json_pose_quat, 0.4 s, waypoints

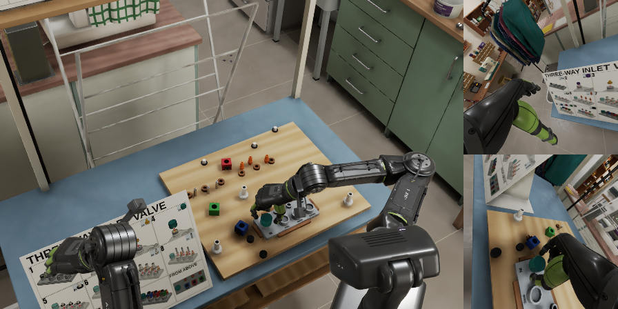R 355 -333 72, 2 1 -100, 98 21 2, 28, tips 15 16 125, 15 76 125, 7 44 67, -10 42 59, -22 40 53. L 567 163 371, 0 0 -100, -100 0 0, 96, tips 15 12 123, 21 -106 124, 4 -106 125, -13 -107 122, -28 -104 102. Base. Camera 112 527 1287, 26 -63 -73, -91 -42 3
{"right": {"position": [0.355, -0.333, 0.072], "rotation": [0.006, 0.628, 0.778, 0.009], "gripper": 0.028, "thumb": [0.015, 0.016, 0.125], "index": [0.015, 0.076, 0.125], "middle": [0.007, 0.044, 0.067], "ring": [-0.010, 0.042, 0.059], "little": [-0.022, 0.040, 0.053]}, "left": {"position": [0.567, 0.163, 0.371], "rotation": [0.001, 0.708, -0.706, -0.001], "gripper": 0.096, "thumb": [0.015, 0.012, 0.123], "index": [0.021, -0.106, 0.124], "middle": [0.004, -0.106, 0.125], "ring": [-0.013, -0.107, 0.122], "little": [-0.028, -0.104, 0.102]}, "base": [0.000, 0.000, 0.000]}

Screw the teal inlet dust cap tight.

{"right": {"position": [0.354, -0.332, 0.072], "rotation": [0.002, 0.393, 0.920, 0.009], "gripper": 0.026, "thumb": [0.015, 0.018, 0.124], "index": [0.015, 0.075, 0.125], "middle": [0.006, 0.044, 0.073], "ring": [-0.010, 0.040, 0.066], "little": [-0.021, 0.038, 0.058]}, "left": {"rotation": [0.001, 0.708, -0.706, 0.000]}, "base": [0.000, 0.000, 0.001]}
